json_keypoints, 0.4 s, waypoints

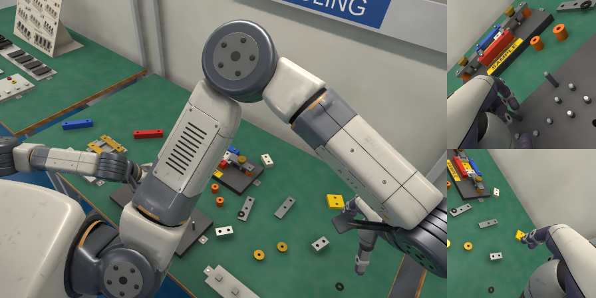R 190 -595 325, 0 0 -100, 100 0 0, 96, tips 15 -12 123, 23 106 124, 6 106 125, -10 40 66, -21 39 60. L 434 -118 38, 3 -2 -100, -75 66 -4, 22, tips 17 -21 106, 16 -73 108, 7 -43 72, -10 -40 66, -21 -39 60. Base. Camera -131 -368 832, 71 6 -70, 13 -99 4
{"right": {"points": [189.2, -594.5, 445.4, 131.5, -594.6, 325.2, 247.5, -594.6, 325.6], "thumb": [15.1, -12.3, 123.0], "index": [23.2, 105.5, 124.3], "middle": [5.9, 106.3, 125.3], "ring": [-9.8, 40.1, 66.0], "little": [-21.4, 38.8, 60.1]}, "left": {"points": [430.3, -115.7, 158.0, 418.8, -104.2, 37.4, 449.9, -131.8, 38.9], "thumb": [16.9, -21.3, 106.3], "index": [16.5, -72.9, 107.7], "middle": [6.5, -42.9, 72.2], "ring": [-9.7, -39.8, 66.2], "little": [-21.5, -39.2, 59.8]}, "base": [0.0, 0.0, 0.000]}

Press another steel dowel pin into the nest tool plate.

{"right": {"points": [192.4, -595.4, 444.8, 134.4, -595.4, 324.8, 250.4, -595.5, 324.8], "thumb": [14.9, -12.0, 123.1], "index": [23.1, 105.7, 124.2], "ring": [-9.8, 40.2, 66.7], "little": [-21.1, 38.7, 60.4]}, "left": {"points": [430.4, -115.1, 155.0, 421.1, -105.8, 34.5, 446.6, -128.4, 35.6], "thumb": [16.9, -23.3, 105.3], "index": [17.5, -69.9, 106.7], "middle": [5.7, -43.8, 74.2], "ring": [-9.7, -39.8, 65.2], "little": [-20.8, -39.0, 59.5]}}
